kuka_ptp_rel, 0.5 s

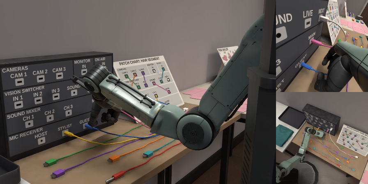R joints -71 25 90 -39 -95 93, 407 550 843, 16 35 -92, 91 -42 -1, 14, tips 22 33 129, 23 79 130, 8 52 89, -13 48 79. Torso joints 580. Base. Camera -597 243 1205, 96 15 -22, 16 -99 0

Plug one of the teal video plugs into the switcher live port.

PTP_REL {A1 3.91, A2 -10.24, A3 21.03, A4 10.83, A5 3.46, A6 -22.61}
GRIP(14.2)
SET_index({index_x 0.1, index_y 1.2, index_z 0.0})
